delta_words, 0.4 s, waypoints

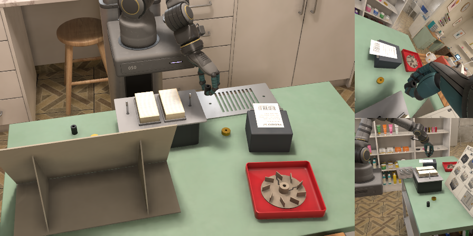R 82 786 1080, 0 100 0, 68 0 -74, 11, tips 13 27 104, 20 50 105, 5 50 105. Base. Camera 1748, 0 64 77, 100 0 0

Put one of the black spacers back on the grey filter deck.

R left 47 up 3 away 41 cw 31 close 11t500511496i499494498m500495498 B500500500
